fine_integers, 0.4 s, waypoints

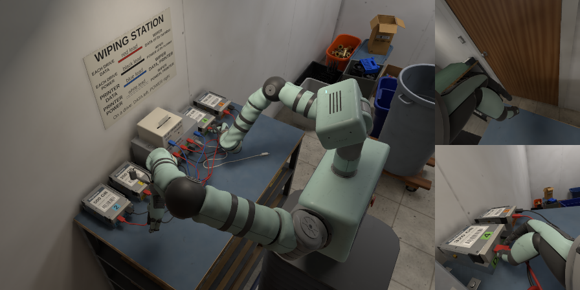R 628 -249 45, 86 1 -51, -1 -100 -4, 4, tips 14 27 104, 13 49 105, 5 38 53. L 457 347 193, 22 27 -94, 76 -65 -1, 8, tips 13 -25 105, 13 -54 105, 5 -36 63. Base. Camera -29 714 1132, 38 -59 -71, -84 -54 0
62813,-24863,4490,-27085,423,-15392,360,1354,2724,10405,1328,4905,10468,525,3783,5263,45712,34671,19256,-26775,-12395,-4723,774,1271,-2460,10452,1281,-5351,10528,523,-3637,6268,0,0,0

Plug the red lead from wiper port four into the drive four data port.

63569,-24869,4512,-26968,1023,-15198,0,2054,6324,8405,2123,1630,8379,522,3788,5263,45808,34651,19220,-26768,-12389,-4712,782,1264,-2470,10451,1264,-5382,10529,549,-3639,6214,3,19,3
